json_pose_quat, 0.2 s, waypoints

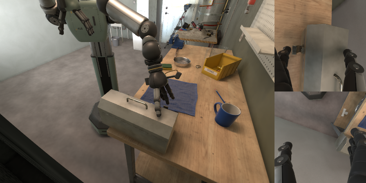R 481 72 384, 0 0 -100, 0 100 0, 126, tips 0 -75 145, 23 74 147, 0 74 147, -23 74 147. L 769 484 150, 51 22 -83, 81 -45 38, 122, tips 0 65 149, 23 -101 131, 0 -74 147, -23 -101 131. Camera 1146 382 527, -78 -1 -62, -1 100 -1
{"right": {"position": [0.481, 0.072, 0.384], "rotation": [0.001, 0.000, -1.000, 0.001], "gripper": 0.126, "thumb": [0.000, -0.075, 0.145], "index": [0.023, 0.074, 0.147], "middle": [0.000, 0.074, 0.147], "ring": [-0.023, 0.074, 0.147]}, "left": {"position": [0.769, 0.484, 0.150], "rotation": [0.051, 0.802, 0.524, 0.284], "gripper": 0.122, "thumb": [0.000, 0.065, 0.149], "index": [0.023, -0.101, 0.131], "middle": [0.000, -0.074, 0.147], "ring": [-0.023, -0.101, 0.131]}}

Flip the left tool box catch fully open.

{"right": {"position": [0.480, 0.071, 0.384], "rotation": [0.001, 0.000, -1.000, 0.000]}, "left": {"position": [0.796, 0.467, 0.155], "rotation": [0.031, 0.803, 0.530, 0.272], "gripper": 0.126, "thumb": [0.000, 0.075, 0.145], "index": [0.023, -0.103, 0.129], "ring": [-0.023, -0.103, 0.129]}}
